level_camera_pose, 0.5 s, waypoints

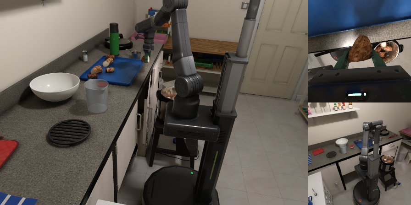R -13 553 1552, -1 100 -1, 25 1 97, 61. Base. Camera 1640, 3 50 86, 100 -6 0
R497638638499600499525501597061 B500500500

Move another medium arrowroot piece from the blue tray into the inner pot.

R528664661500600500465500594060
